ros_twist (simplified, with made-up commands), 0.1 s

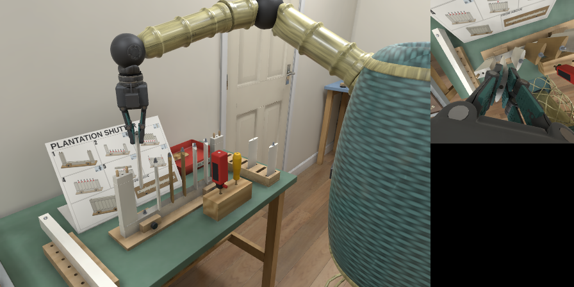R 717 122 317, 0 0 -100, -71 -70 0, 11. Base. Camera 113 673 623, 48 -78 -39, -85 -53 0

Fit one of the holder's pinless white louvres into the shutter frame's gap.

twist: {linear: {x: -0.003, y: 0.007, z: -0.212}, angular: {x: 0.00, y: 0.00, z: 0.00}}
gripper: {position: 0.000}
cmd_vel: {linear: {x: 0.000, y: 0.000}, angular: {z: 0.00}}
